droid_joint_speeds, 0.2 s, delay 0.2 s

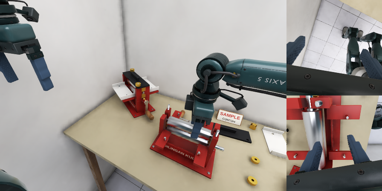R joints 104 16 -100 88 -77 84 -22, 470 -23 192, 1 1 -100, -100 -3 -1, 51. L joints 14 118 13 112 127 -103 26, 299 387 377, 0 0 -100, 0 -100 0, 110. Torso joints 379. Base. Head 19 33. Camera 113 30 527, 79 28 -55, 33 -94 0

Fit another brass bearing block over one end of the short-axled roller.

[-0.04, 0.52, -0.19, 0.96, -0.23, -0.23, -0.46, 0.53, 0.00, 0.00, 0.00, -0.01, 0.00, 0.00, 0.00, 0.00, -0.002, 0.000, 0.000, 0.00, 0.00, 0.00]
